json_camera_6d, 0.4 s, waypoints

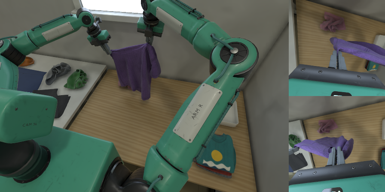R 24 -260 748, -4 44 90, 96 26 -9, 4. L -204 -251 864, 35 56 75, 90 4 -44, 3. Base. Camera 871, -5 -64 -77
{"right": {"position": [0.024, -0.260, 0.748], "rotation": [0.271, -0.858, 0.436, 0.962, 0.260, -0.087], "gripper": 0.004}, "left": {"position": [-0.204, -0.251, 0.864], "rotation": [0.278, -0.829, 0.485, 0.896, 0.042, -0.441], "gripper": 0.003}, "base": [0.000, 0.000, 0.000]}

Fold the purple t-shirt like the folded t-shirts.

{"right": {"position": [0.013, -0.290, 0.766], "rotation": [0.251, -0.917, 0.311, 0.967, 0.226, -0.114], "gripper": 0.000}, "left": {"position": [-0.197, -0.250, 0.912], "rotation": [0.270, -0.877, 0.397, 0.874, 0.050, -0.484], "gripper": 0.000}, "base": [0.000, 0.000, 0.000]}
